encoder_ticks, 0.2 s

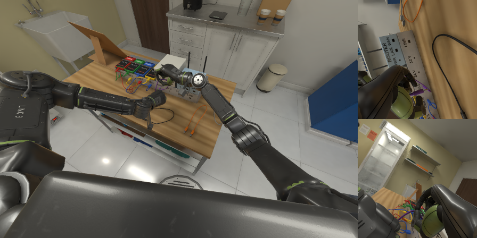R joints 49 2 -45 69 87 -34 -43, 575 174 201, 19 70 -69, 36 60 71, 0, tips 18 38 107, 20 51 109, 7 45 63, -10 44 55, -22 42 51. L joints 85 45 -121 112 1 -57 33, 547 203 91, 67 51 -54, -53 84 13, 12, tips 17 -27 106, 17 -66 108, 7 -43 74, -10 -40 66, -22 -40 59. Torso joints 467. Base. Head 7 57. Camera 94 10 602, 54 7 -84, 12 -99 0
2603,2070,1535,2831,3038,1667,1559,0,18,38,107,20,51,109,7,45,63,-10,44,55,-22,42,51,3020,2555,672,3327,2061,1400,2418,12,17,-27,106,17,-66,108,7,-43,74,-10,-40,66,-22,-40,59,467,0,0,2048,2127,2694

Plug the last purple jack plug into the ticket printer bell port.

2603,2070,1535,2831,3038,1667,1559,0,19,50,100,21,40,101,7,45,63,-11,43,56,-21,41,51,2996,2546,670,3341,1995,1348,2424,13,17,-28,106,17,-66,108,6,-44,73,-10,-40,65,-21,-40,58,467,0,0,2048,2127,2694
